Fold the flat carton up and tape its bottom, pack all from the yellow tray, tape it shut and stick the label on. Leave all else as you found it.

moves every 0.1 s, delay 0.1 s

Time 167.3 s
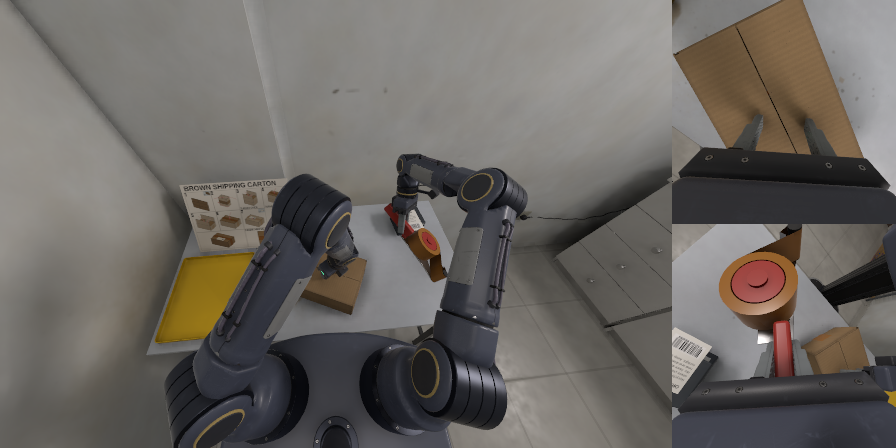C552 R560666369501588453442463428022e576580328 L496691342483597520575500566059e493563301

R455471502504478517500
R455472501505477517500
R456475500505477517500
R455476499504477517500
R454479497504477517500
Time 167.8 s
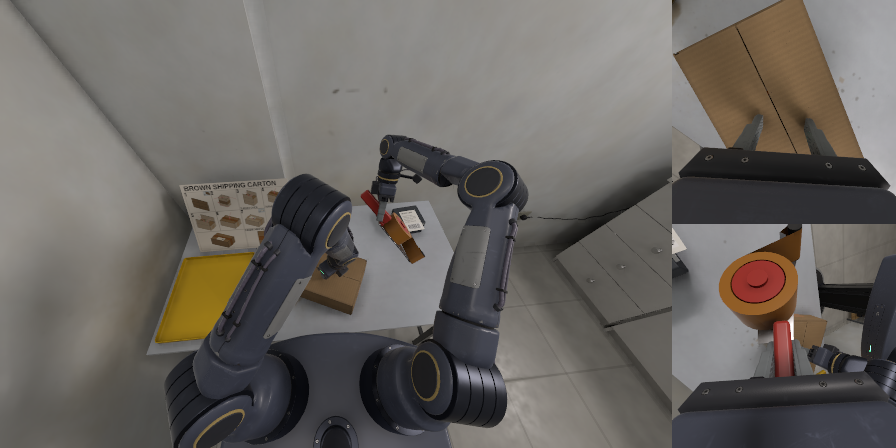C552 R537650371489591459491458410022e573575326 L496691342483597520575500566059e493563301

R453481495504477517500
R453483494504477517500
R454484494504477517500e487511509
R452486491504476518500
R453488490504477518500
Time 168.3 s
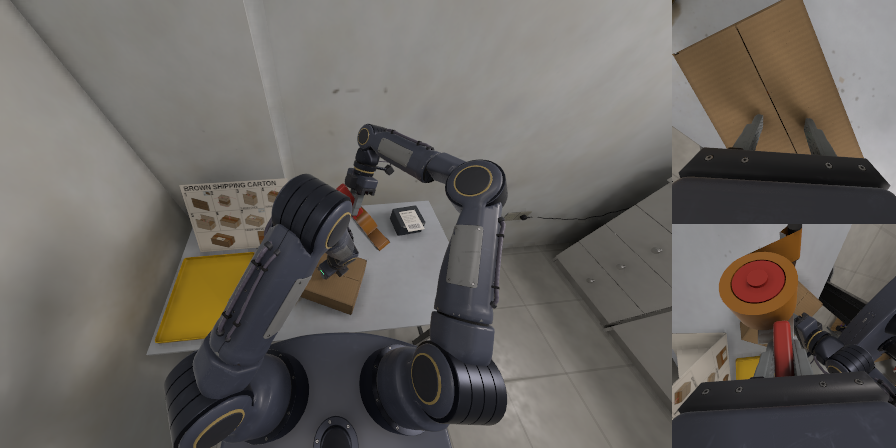C552 R510640369476588458547473416022e567577329 L496691342483597520575500566059e493563301

R452490488504478518500
R452491487504478519500
R452493486503478520500
R451495485503479520500
R449496483502480521500
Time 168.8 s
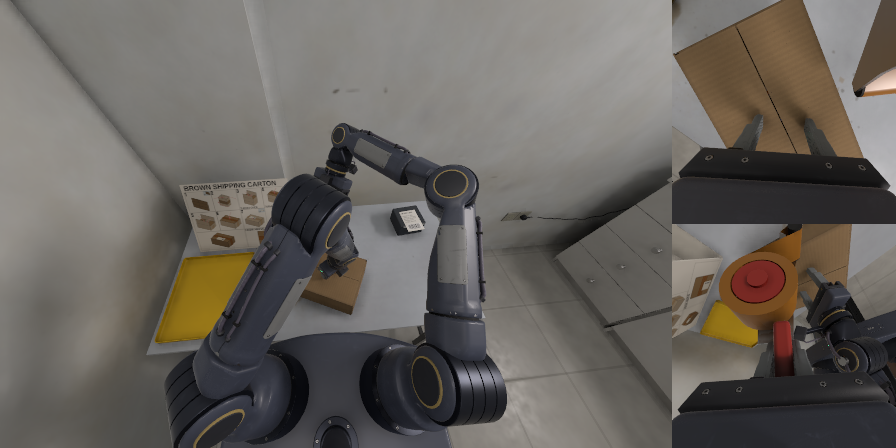C552 R486635363465580451582501443022e558584333 L496691342483597520575500566059e493563301

R449497481501482520500
R445502479497486516500
R446504478494491510500
R464504485495496505500
R487500494
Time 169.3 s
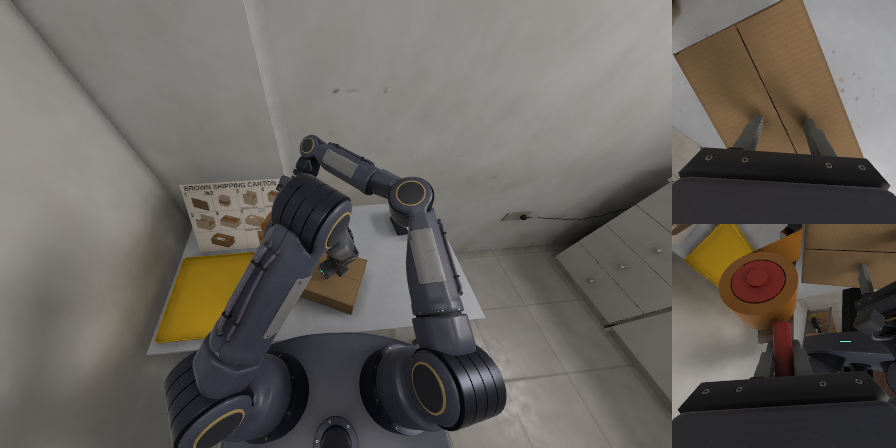C552 R458636353459566437591526468022e540595337 L496691342483597520575500566059e493563301

R500498500
hold
hold
hold
R500511499500500499500
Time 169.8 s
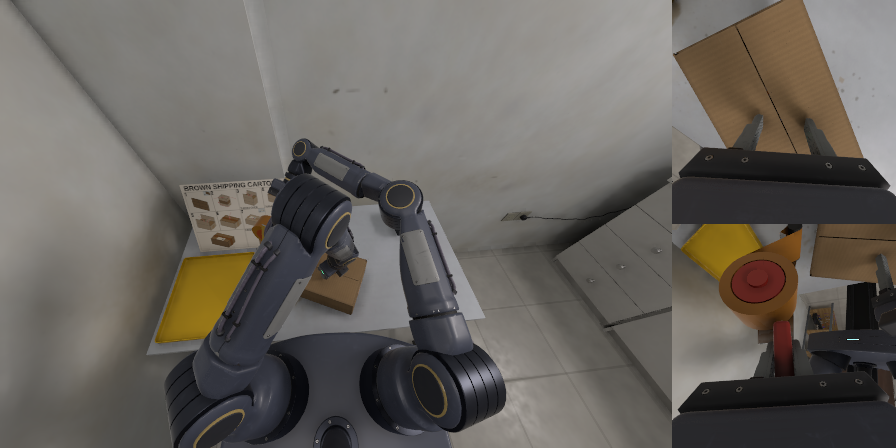C552 R455636351458564436591527468022e538596336 L496691342483597520575500566059e493563301

R499523500500500498500
R499529500499500497500
R498528500499500497500
R498527500499500497500
R500526499500500497500
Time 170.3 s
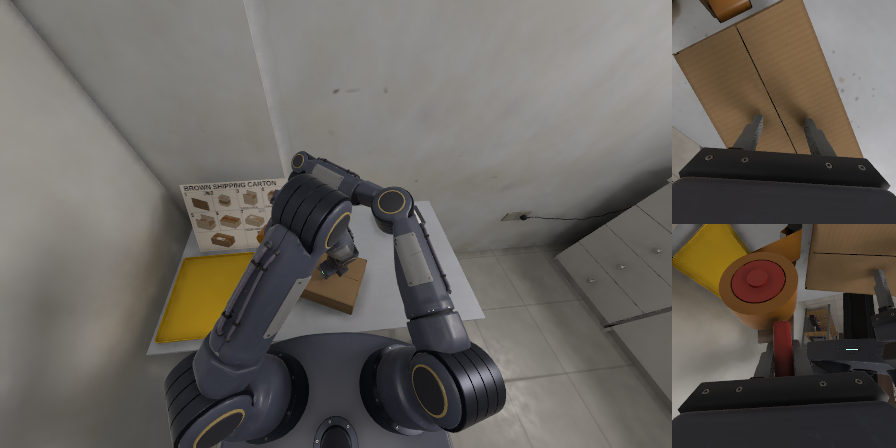C552 R454649351462565435592522468022e535602337 L496691342483597520575500566059e493563301

R505516497500500498500
R511504495
R514499495
R514497495e518498503
R510489496e510497502
